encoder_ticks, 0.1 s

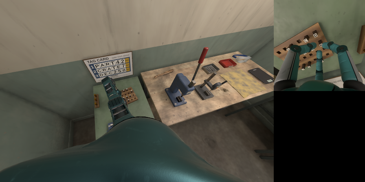R joints -34 42 41 -17 -113 -35, 474 246 77, 1 10 -99, 40 91 10, 20, tips 0 -19 152, 16 9 152, -16 9 153. Torso joints 827. Base. Camera 99 9 858, 53 7 -84, 12 -99 0
1659,2525,2511,1850,766,1647,20,0,-19,152,16,9,152,-16,9,153,827,0,0,2048

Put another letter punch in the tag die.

1662,2557,2428,1850,753,1611,20,0,-19,153,16,10,152,-15,8,153,827,0,0,2048
